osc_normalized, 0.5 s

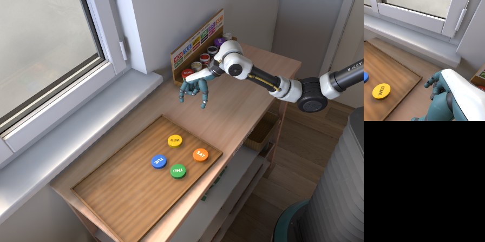R 635 -270 92, 19 41 -89, 91 -41 0, 46, tips 15 5 125, 15 89 125, 6 43 74, -10 41 66, -22 40 59. Base. Camera 594 514 848, 8 -67 -74, -100 -2 -8

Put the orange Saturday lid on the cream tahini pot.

[-0.074, 0.651, -0.075, 0.007, 0.010, 0.548, 0.03, 0.000, 0.000, 0.000, 0.000, 0.000, 0.000, 0.000, 0.000, 0.000, 0.000, 0.000, 0.000, 0.000, 0.000, 0.000, 0.000, 0.000, 0.000]
